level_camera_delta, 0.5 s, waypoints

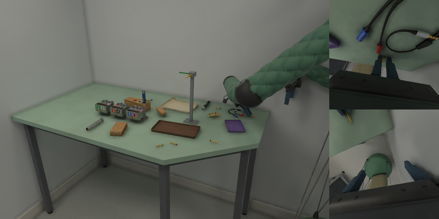R 685 538 1353, 0 100 0, 59 0 81, 110. L 484 643 1392, 50 81 -31, 52 0 85, 13. Base. Camera 658, -1 40 92, 100 1 0

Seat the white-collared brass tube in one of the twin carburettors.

R500500500500500500500 L500501500500500501491 B500500500
